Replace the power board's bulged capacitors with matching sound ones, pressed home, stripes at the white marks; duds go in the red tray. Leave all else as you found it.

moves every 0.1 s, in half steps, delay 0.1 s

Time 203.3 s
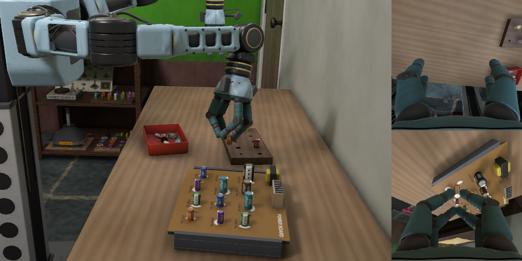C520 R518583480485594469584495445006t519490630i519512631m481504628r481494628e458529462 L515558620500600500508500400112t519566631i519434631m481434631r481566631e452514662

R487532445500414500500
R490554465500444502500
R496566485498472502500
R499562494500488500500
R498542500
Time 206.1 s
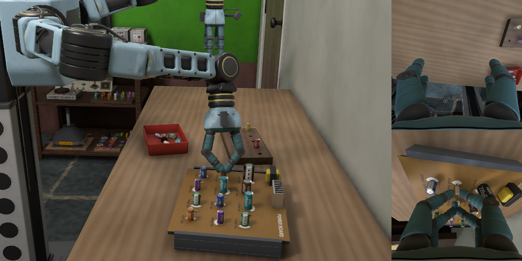C520 R517599470505593464600496503005t519490630i519512631m481504628r481494628e448533453 L515558620500600500508500400112t519566631i519434631m481434631r481566631e452514662

hold
Rt499521489i501464474r500528480
Rt499522489i501463473m500471479r500529479
hold
hold
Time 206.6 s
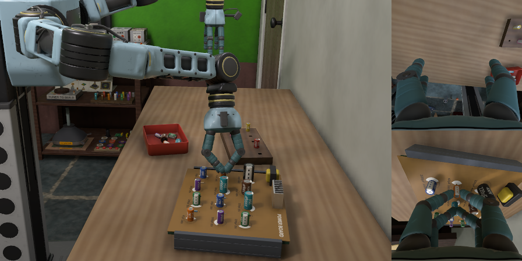C520 R517599470505593465600496503005t518490630i519511630m481504628r481494628e448533453 L515558620500600500508500400112t519566631i519434631m481434631r481566631e452514662

R498504500i501464474m500472479r500528480
R498508498
R498510498t501521489i501465475m500472480r500528481
R497512496
R499516496
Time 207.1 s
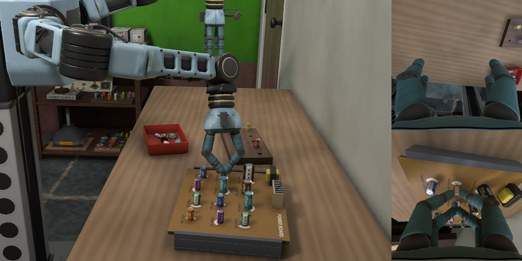C520 R517599470505593465600495503005t518490630i519511630m481504628r481494628e448533453 L515558620500600500508500400112t519566631i519434631m481434631r481566631e452514662

R499518496
R499520496i501465475r500528480
R499522496t500522489i501464474m500472479
R499524496
R499524496t500524486i500465476m500471478r500529479
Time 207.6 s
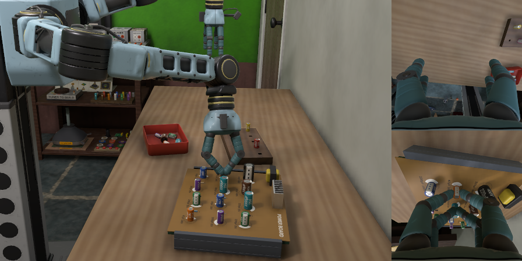C520 R517600470506593465600495503005t518489630i519511630m481504628r481494628e448534453 L515558620500600500508500400112t519566631i519434631m481434631r481566631e452514661

R497522496
hold
Rt501525485i500463473m500469475r500531476
Rt501526484i500461471m500467473r500533474
Rt501527484i500460470m500466472r500534473
Rt501527483i500459468m500466471r500534471
R499514496r500535471
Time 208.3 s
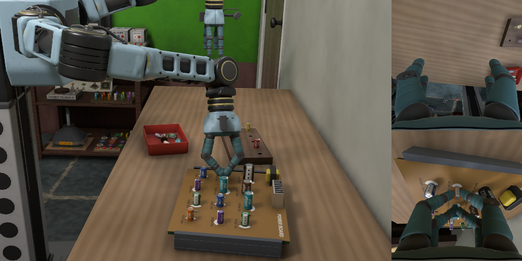C520 R517601470506594465600495503004t518491629i519511630m481504628r481494628e448534453 L515558621500600500508500400112t519566631i519434631m481434631r481566631e452514661

R498502500
R498496500
R498494502
R498494502
hold
hold
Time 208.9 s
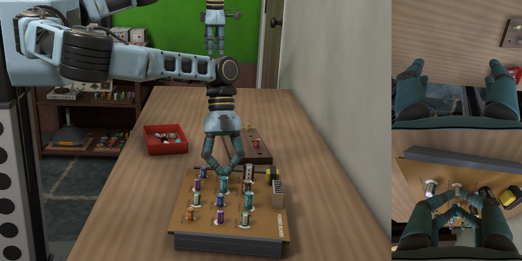C520 R517600470505593465600496504005t518490629i519511630m481504628r481494628e448534453 L516558620500600500508500400112t519566631i519434631m481434631r481566631e452514661

hold
Rt500521488i500467478m500473480r500528480
R498498502t500508497i500488495m500490495r500510495
Rt500499500i500501500m500501500r500499500
Rt500497500i500503500m500503500r500497500
Rt500496500i500504500m500504500r500496500
hold
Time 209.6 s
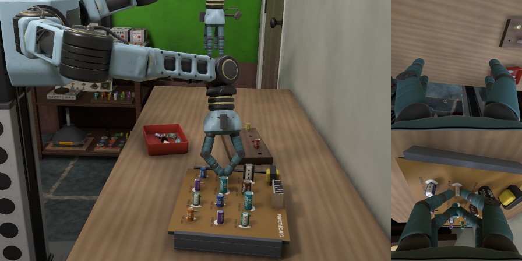C520 R517600470505593464600496503011t518487630i519514631m481506629r481492629e448534453 L515558620500600500508500400112t519566631i519434631m481434631r481566631e452514662

Ri500501500
Ri500501500m500506501r500496501
Rt500498501i500501500m500508502r500494502
R498496500i500502500r500494502
R498480500t500497501m500506501r500495501
R498460500r500497501
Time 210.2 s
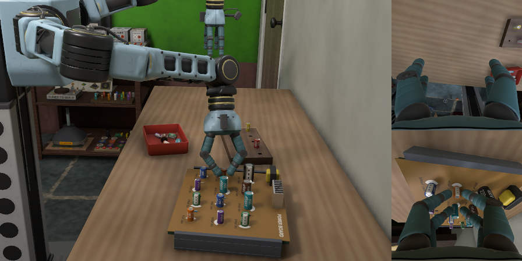C520 R517600470505593464600496503017t518484630i519517631m481514630r481485630e448534453 L515558620500600500508500400112t519566631i519434631m481434631r481566631e452514662

R496434501m500502501
R496416501
R496404501r500499500e498466500
R498402502e503466504
R498414502
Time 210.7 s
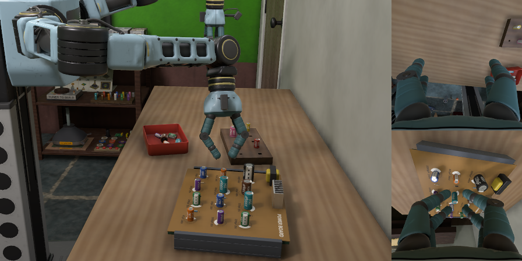C520 R517589470506593465600495504019t518482631i519518631m481518631r481482631e447530452 L515558620500600500508500400112t519566631i519434631m481434631r481566631e452514662

R498432502
R498460500
R498480500
hold
hold
